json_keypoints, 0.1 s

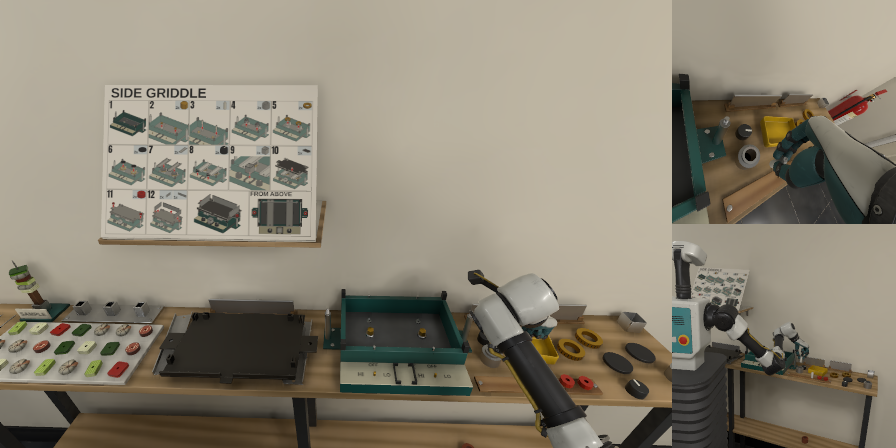R 453 -529 119, 0 0 -100, 44 -90 0, 4, tips 15 37 124, 24 52 125, 6 59 126, -10 41 59, -21 40 54. Base. Head -13 28. Camera 86 -27 680, 85 -20 -48, -23 -97 0
{"arm": {"points": [453.1, -529.7, 238.8, 448.2, -518.9, 118.8, 458.7, -540.0, 118.7], "thumb": [15.4, 36.7, 124.0], "index": [23.6, 52.0, 124.5], "middle": [5.8, 58.5, 125.7], "ring": [-9.8, 41.0, 58.9], "little": [-21.3, 39.8, 53.6]}, "base": [0.0, 0.0, 0.000], "head": [-0.228, 0.491]}

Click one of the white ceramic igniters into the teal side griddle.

{"arm": {"points": [498.4, -495.9, 253.7, 494.1, -486.3, 133.7, 502.0, -504.6, 133.6], "thumb": [14.6, 43.1, 122.1], "index": [23.0, 50.7, 124.2], "middle": [5.8, 53.2, 123.2], "ring": [-9.8, 41.7, 57.6], "little": [-21.0, 40.3, 52.5]}}
